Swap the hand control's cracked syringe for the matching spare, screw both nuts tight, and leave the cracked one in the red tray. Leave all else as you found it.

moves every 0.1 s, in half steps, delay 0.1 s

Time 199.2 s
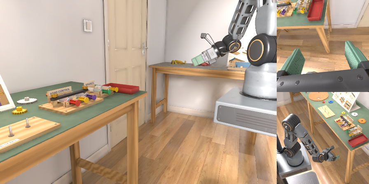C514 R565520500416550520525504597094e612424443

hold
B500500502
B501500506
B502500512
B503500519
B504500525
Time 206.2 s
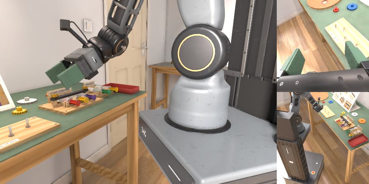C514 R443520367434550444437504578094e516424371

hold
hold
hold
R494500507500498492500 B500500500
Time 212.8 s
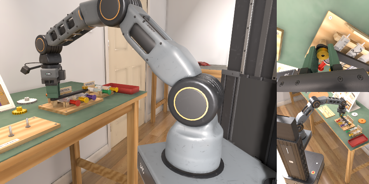C514 R412549431501600500470501595025e482474390

R500500500500388500500
R499500502500388500500
R499500502500390500500
R499500502500390500500
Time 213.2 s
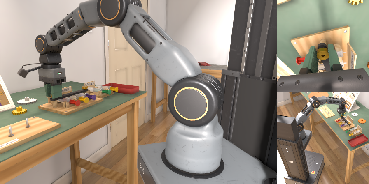C514 R412549431501600499406501533025e482474390

R498500501500390500500
R498500501500390500500
R498500501500388500500
R498500501500388500500
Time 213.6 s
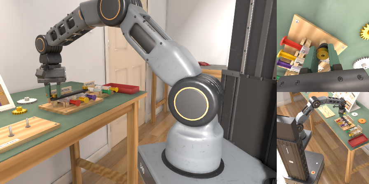C514 R413549431501600499407501463025e482474390

R498500501500390500500
R498500501500388500500
R498500501500390500500
R496500501500390500500
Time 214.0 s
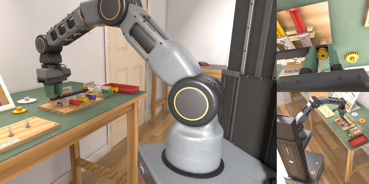C514 R413549431501600499464500407025e482474390

R496500501500388500500
R496500501499388502500
R496500499499390502500
R496500499500388500500
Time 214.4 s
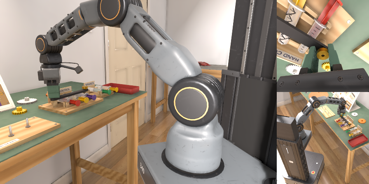C514 R413549431501600500543499410025e482474390

R496500499500388500500
R498500499500390500500
R498500499500388500500
R498500499500388500500
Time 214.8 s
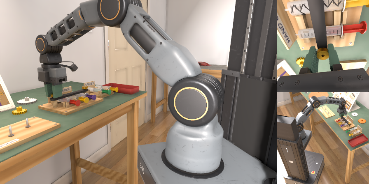C514 R413549431501600500598499480025e482474390

R498500499500388500500
R499500498500390500500
R499500498500396500510
R499500498500434500508
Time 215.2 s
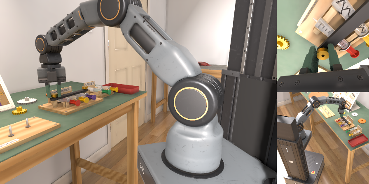C514 R412549431501600500582499558025e482474390

R498500499500476500500
R500500500
hold
hold
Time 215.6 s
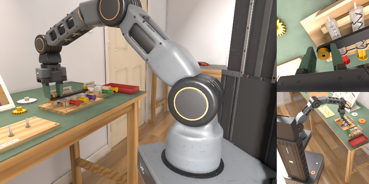C514 R412549431501600500569500573033e482474390

hold
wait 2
R500500500500544500500
R500500500500590500500
R500500500500610500500
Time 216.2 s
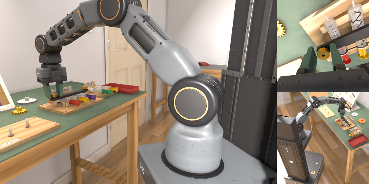C514 R412549431501600500583499556033e482474390

R500500500500610500500
R500500500500610500500
R500498500500610500500
R500498500500612500500
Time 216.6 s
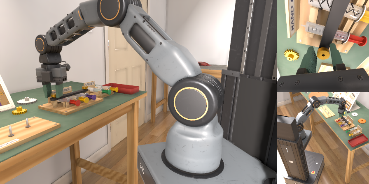C514 R412549431501600500599499488033e482474390

R500500500500610500500
R500500500500612500500
R500500500500612500500
R500500500500610500500
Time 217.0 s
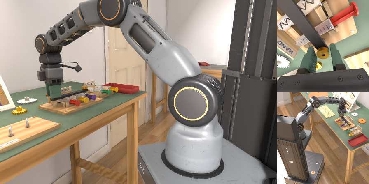C514 R412549431501600500558499418033e482474390

R500500500500610500500
R500500500500610500500
R500500500500610500500
R500500500500612500500
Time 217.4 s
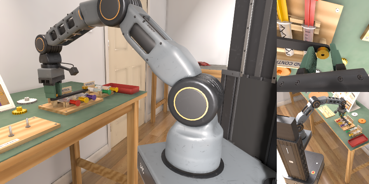C514 R412549431501600500480500402033e482474390

R500500500500610500500
R500500500500612500500
R500500500500612500500
R500500500500610500500
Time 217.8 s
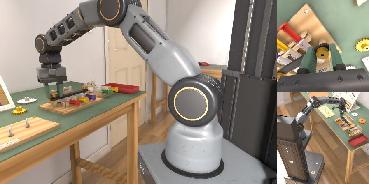C514 R412549431501600500409501458033e482474390

R501500498500610500500
R501500498499610502500
R500500500499612502500
R501500502500612500500
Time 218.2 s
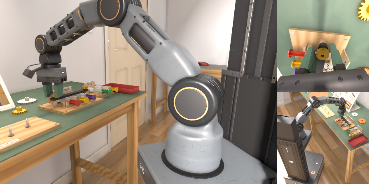C514 R412549431500600499407501538033e482474390

R500500500501610498500
R500500500500612500500
R500500500500610500500
R500498500500612500500
